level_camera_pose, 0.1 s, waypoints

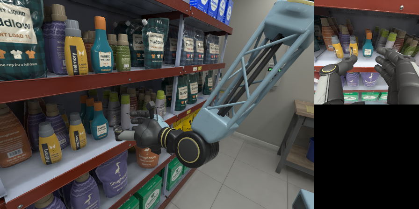R -92 264 479, -72 19 66, 67 -1 74, 52, tips 0 -39 176, 30 36 178, 0 36 178, -30 36 178. Base. Camera 444, 2 35 94, 100 -6 0
R477566370428519566567499574052t500500500i500500500m500500500r500500500 B500500500

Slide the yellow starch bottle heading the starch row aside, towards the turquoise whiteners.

R474565366425516565565500576052i500500501m500500501r500500501 B499500500
